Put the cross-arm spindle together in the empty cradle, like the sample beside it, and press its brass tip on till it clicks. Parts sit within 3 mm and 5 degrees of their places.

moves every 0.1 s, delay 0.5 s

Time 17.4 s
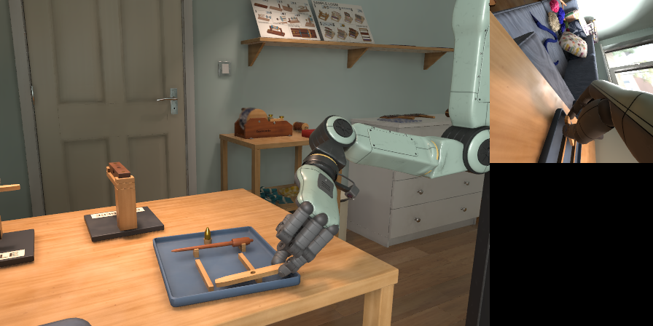C512 R516572399439577484517492402003t519541649i521574650m508552589r486549580e623536463

R498483504m500500496r500500497
R492480513500499500500m500500496r500500497
R486480523500497501500m500500496r500501497
R479484534499496502500t502513496m500500496r500501497
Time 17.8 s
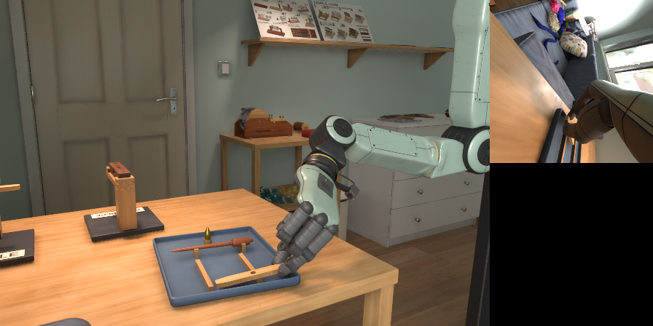C512 R516572399439577484517492402001t520542649i521572649m508552587r486549577e623536463

R474488541499496502500
R473491544499496501500m500501497r500501497
R472490544499496502500
R472490544499496502500
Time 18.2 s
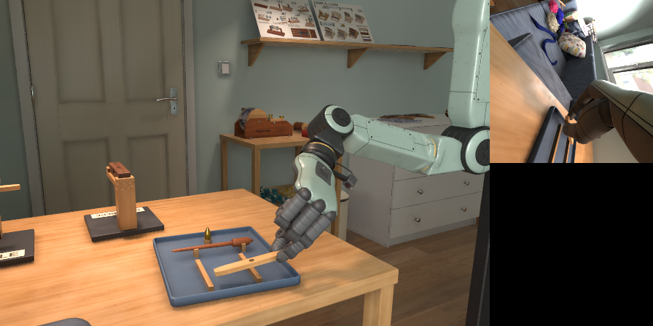C512 R515566401439577483517492402000t519543648i522572649m508552582r487549574e622536463

R473490544499496502500m500501498r500501498
R473490544499496502500
R472490544499497502500
R472490544499497501500
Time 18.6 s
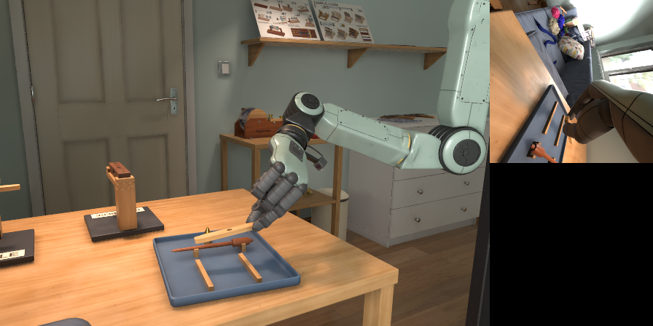C512 R504560418438575477524491403000t520543648i522572649m509552578r486550570e612536462

R473490544499496501500
R473490544500496502500
R473490544499496502500
R473490543499496502500
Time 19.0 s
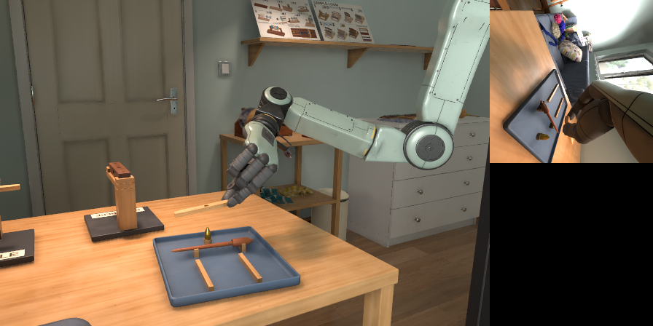C512 R492555437437572471531489405001t520543648i522572649m508554576r486551568e597534466

R473490542499496502500
R472492537499497501500
R472494531499498501500
R477499516
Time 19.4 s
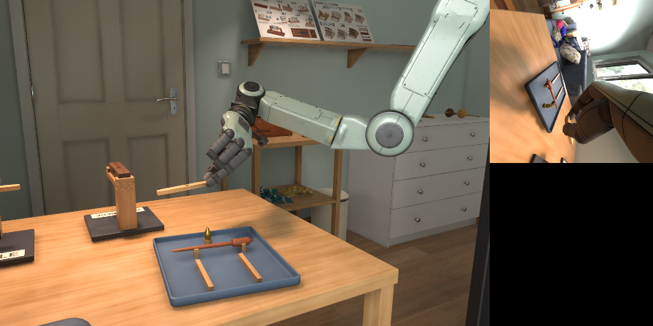C512 R480551456437569466537488408001t520543648i522572649m509554576r486551567e581528475

R482503502501500500500
R490503496
R497501497
hold
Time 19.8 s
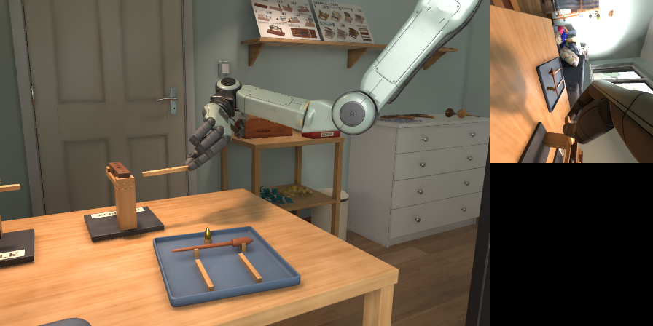C512 R468547474437567460543486411001t520543648i522572649m509554576r486551567e565517488

hold
R500501500500500502500
R500501500500501503500
R500501500500502502500
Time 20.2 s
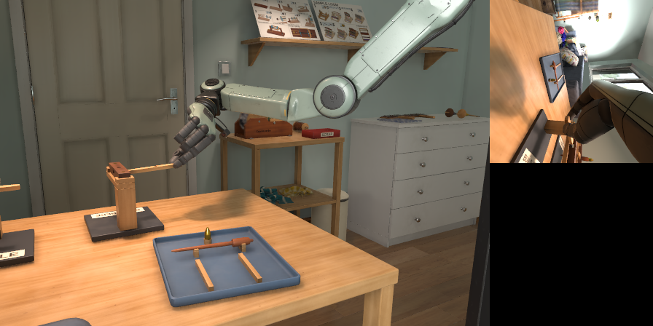C512 R460547478438566458544486412001t520543648i522572649m509554576r486551567e556509492

R500500499500501502500
R499500499
R497500498
R495500497
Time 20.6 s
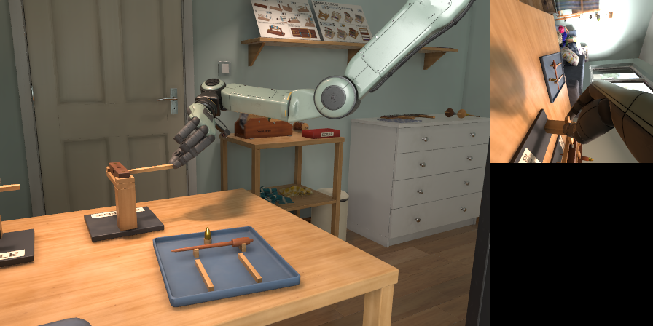C512 R460547478437566459544487411001t520543648i522572649m509554576r486551567e557510491

R496500497
R497500498
R497500499
hold
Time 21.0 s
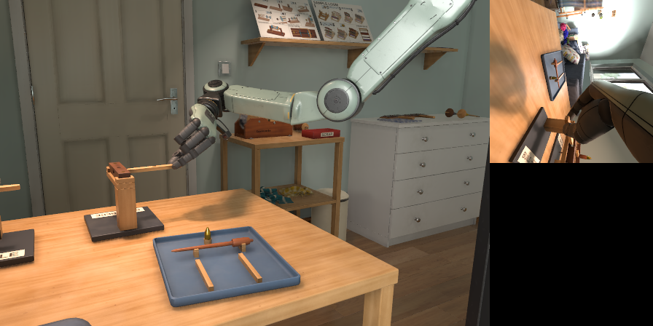C512 R460547478434564460543488411001t520543648i522572649m509554576r486551567e558511491

hold
hold
R494500496
R487500493
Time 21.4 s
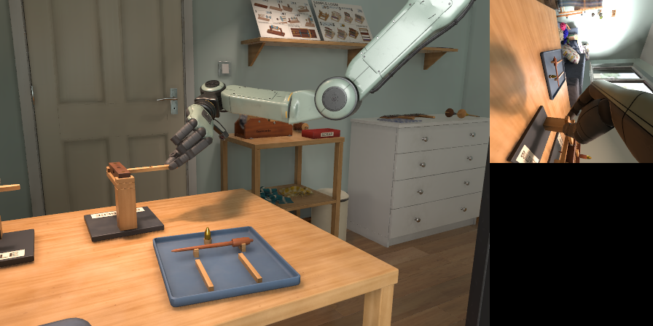C512 R458548477434564460543488411001t520543648i522572649m509554576r486551567e557510491

R482500491
R481500490
R480500489t503514496i501489497
R481500490
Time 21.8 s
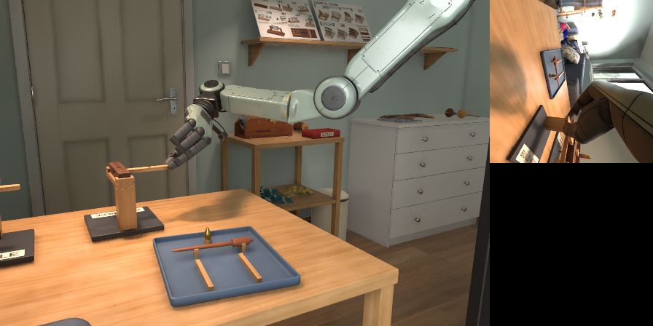C512 R457548476434564460543488411001t520543648i522572649m509554576r486551567e556510491

R484499492
R488499494
R494500497
hold
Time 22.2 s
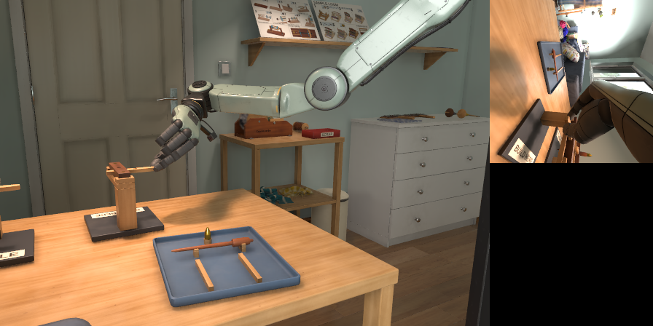C512 R450548473435564459544488411001t520543648i522572649m509554576r486551567e550505490

hold
hold
Rt501506498i501493498
Rt499500500i500499500
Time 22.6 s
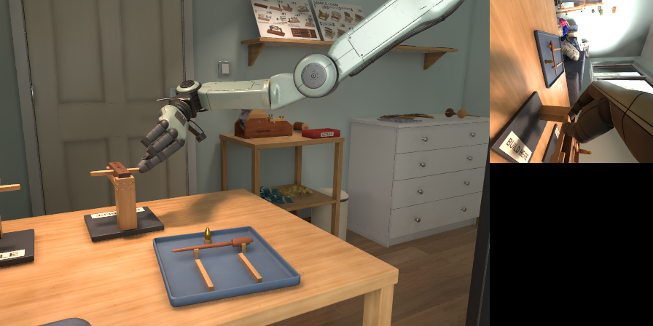C512 R443548469435564459544488411001t520544648i521573650m509554575r486551567e544497490

Rt500499500i500501500
hold
Rt501500500i500501500
Rt501499500i500501500
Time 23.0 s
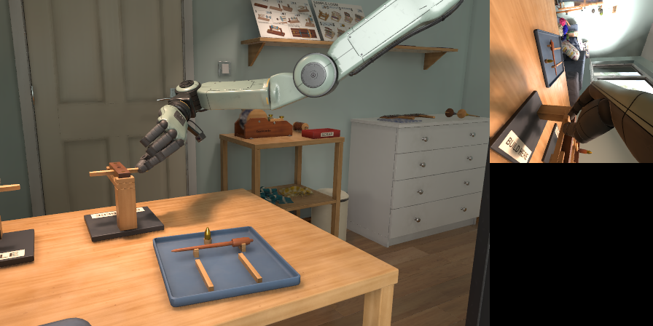C512 R443548469434564460543488411001t520544648i521573650m509554575r486551567e543497490

Rt500495500i499505500m500500501r500500501
Rt500491500i499507500m500500502r500498506
Rt499493500i499504500m500499509r500499506
Ri500501500m500499506r500499506
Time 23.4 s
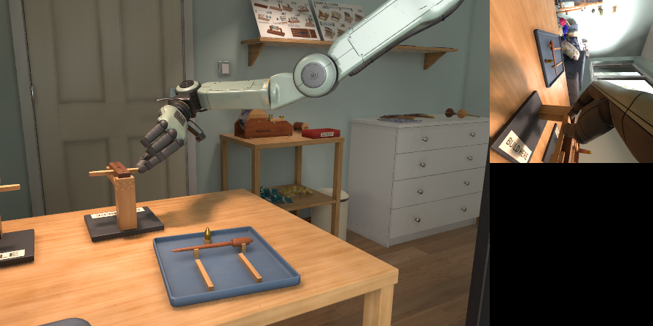C512 R443548469434564460543488411003t520542649i521575650m509554576r486551567e543497490

Ri500498500m499499509r500499506
Rm499500506r500499506
Rm499500506r500499504
hold
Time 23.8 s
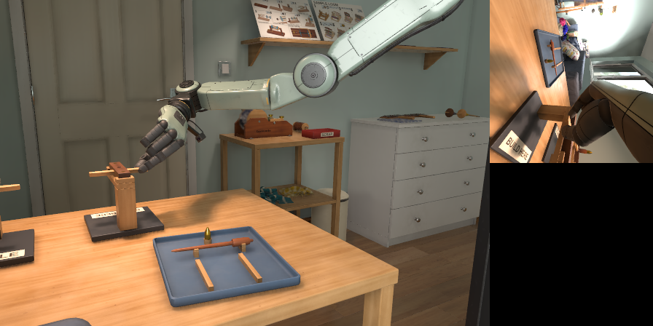C512 R443548469434564460543488411010t520538649i520579650m509554576r486551569e543497490

R503496502m500500502r500500501
R509490505
R517490501t500498500i500501500
R524496492500501500500
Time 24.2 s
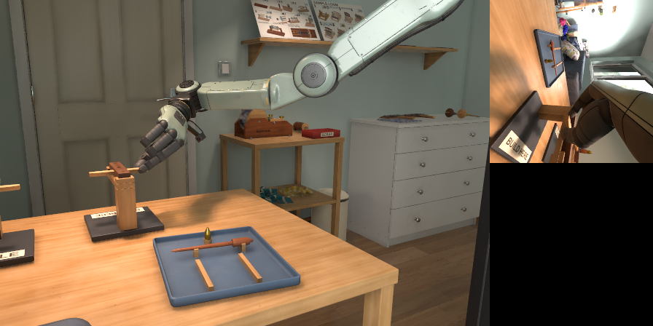C512 R443548469434564460543488411013t520534649i520580650m508552587r487549578e543497490

R527502484501502499500
R531507476501502499500
R534511471501502499500
R537514469501502499500
